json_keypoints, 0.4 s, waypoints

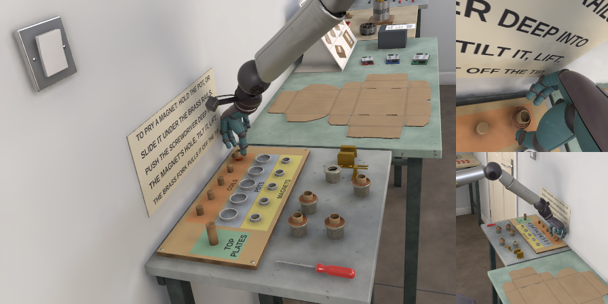R 766 -155 38, 0 0 -100, 83 -56 0, 47, tips 15 16 124, 24 78 126, 6 77 126, -10 41 64, -22 40 58. Base. Camera 242 773 554, 46 -77 -44, -88 -44 -15
{"arm": {"points": [766.7, -154.3, 158.2, 738.4, -135.8, 38.3, 793.8, -173.6, 38.2], "thumb": [15.1, 15.6, 124.5], "index": [23.7, 78.4, 125.5], "middle": [6.1, 76.9, 125.7], "ring": [-10.0, 41.3, 63.7], "little": [-22.2, 40.1, 57.7]}, "base": [0.0, 0.0, 0.000]}

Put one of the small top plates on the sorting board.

{"arm": {"points": [616.4, -135.3, 184.5, 580.5, -128.8, 64.7, 651.0, -142.5, 64.4], "thumb": [15.3, 12.8, 124.4], "index": [23.5, 80.5, 125.4], "middle": [6.0, 80.4, 125.5], "ring": [-10.0, 40.4, 65.6], "little": [-21.1, 39.7, 58.8]}}
